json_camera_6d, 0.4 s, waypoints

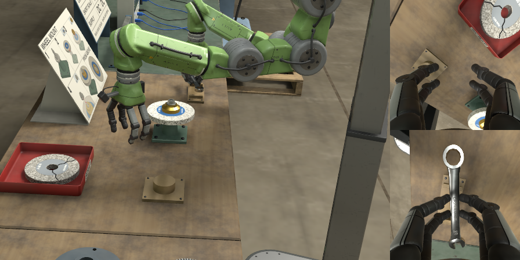R -4 -183 2172, -5 89 45, -97 6 -23, 13, tips 18 -14 145, 18 14 145, -18 14 145, -18 -15 145. L -179 4 1607, -5 89 46, -66 -38 65, 61, tips 19 39 146, 18 -39 146, -18 -39 146, -18 39 146. Base. Camera 895, 6 -89 -45
{"right": {"position": [-0.004, -0.183, 2.172], "rotation": [0.227, 0.450, -0.864, -0.972, 0.056, -0.226], "gripper": 0.013, "thumb": [0.018, -0.014, 0.145], "index": [0.018, 0.014, 0.145], "middle": [-0.018, 0.014, 0.145], "ring": [-0.018, -0.015, 0.145]}, "left": {"position": [-0.179, 0.004, 1.607], "rotation": [-0.751, 0.265, -0.605, -0.658, -0.375, 0.652], "gripper": 0.061, "thumb": [0.019, 0.039, 0.146], "index": [0.018, -0.039, 0.146], "middle": [-0.018, -0.039, 0.146], "ring": [-0.018, 0.039, 0.146]}, "base": [0.000, 0.000, 0.000]}

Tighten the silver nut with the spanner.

{"right": {"position": [-0.023, -0.192, 2.141], "rotation": [0.683, 0.359, -0.636, -0.728, 0.271, -0.629], "gripper": 0.000, "thumb": [0.018, 0.010, 0.132], "index": [0.018, -0.020, 0.125], "middle": [-0.018, -0.018, 0.125], "ring": [-0.018, 0.019, 0.125]}, "left": {"position": [-0.179, 0.004, 1.607], "rotation": [-0.751, 0.265, -0.605, -0.658, -0.375, 0.652], "gripper": 0.062, "thumb": [0.019, 0.039, 0.146], "index": [0.018, -0.039, 0.146], "middle": [-0.018, -0.039, 0.146], "ring": [-0.018, 0.039, 0.146]}, "base": [0.000, 0.000, 0.000]}
